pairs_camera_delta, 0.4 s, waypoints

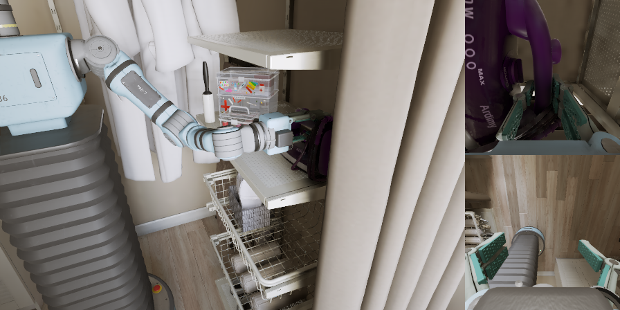R -565 229 317, 5 89 46, -93 20 -29, 120. L 205 -74 647, 93 -21 29, -6 -90 -43, 30. Camera 348, -5 -89 -46

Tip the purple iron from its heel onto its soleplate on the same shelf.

R: position x=+0 y=+0 z=+0 | L: position x=+0 y=+0 z=+0 rotation rx=-0.1 ry=-0.2 rz=+0.1 grip=-30
